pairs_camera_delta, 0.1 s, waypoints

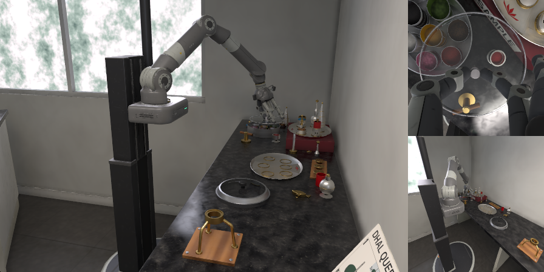R 370 -119 1978, 26 90 36, 48 20 -85, 15, tips 0 -21 175, 30 100 174, 0 17 178, -30 95 176. Base. Camera 604, -1 -96 -29

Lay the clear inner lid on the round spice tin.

position x=+7 y=-22 z=+74 rotation rx=+0.5 ry=-5.2 rz=-1.6 grip=-14 thumb thumb_x=+0 thumb_y=+7 thumb_z=-2 index index_x=+0 index_y=+0 index_z=+0 middle middle_x=+0 middle_y=-13 middle_z=-5 ring ring_x=+0 ring_y=-1 ring_z=+0 | base forward=+0 left=+0 turn_left=+0.0
